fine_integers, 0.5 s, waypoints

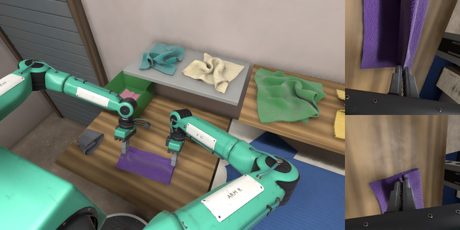R 459 -176 67, -48 -5 -88, -87 -10 48, 3. L 422 52 69, -49 -5 -87, -87 -9 49, 4. Base. Camera 119 -328 808, 60 27 -75, 41 -91 -1
45857,-17579,6715,20353,-18193,-4666,343,42190,5168,6947,20208,-18204,-4765,430,0,0,0

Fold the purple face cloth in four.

42754,-17855,9238,21306,-19099,-3302,82,39234,4832,9443,21229,-19104,-3482,0,-74,-35,-2
